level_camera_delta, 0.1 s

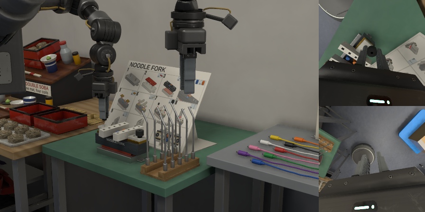R 57 198 967, -1 100 0, 17 0 -99, 28. L -191 426 1595, 0 100 0, 19 0 98, 26. Base. Camera 549, 0 24 97, 100 0 0

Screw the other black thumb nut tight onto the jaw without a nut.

R499500501 L500508483500500500491 B500500500
